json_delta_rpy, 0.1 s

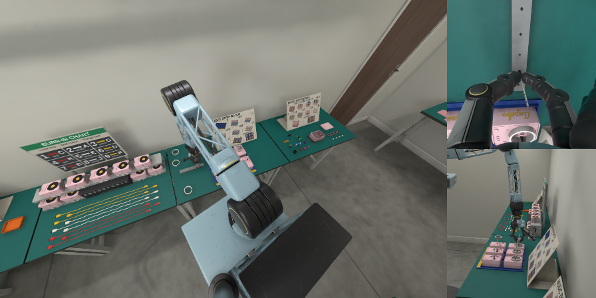R 675 -32 848, 11 -2 -99, 97 -22 11, 0, tips 0 -13 176, 30 124 157, 0 8 179, -30 124 157. Camera 1 161 1935, 50 -34 -80, -57 -82 0

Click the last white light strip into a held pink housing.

{"arm": {"thumb": {"thumb_x": 0.0, "thumb_y": 1.7, "thumb_z": -1.1}, "middle": {"middle_x": 0.0, "middle_y": -2.7, "middle_z": -1.5}, "ring": {"ring_x": 0.0, "ring_y": -1.2, "ring_z": 1.2}}}
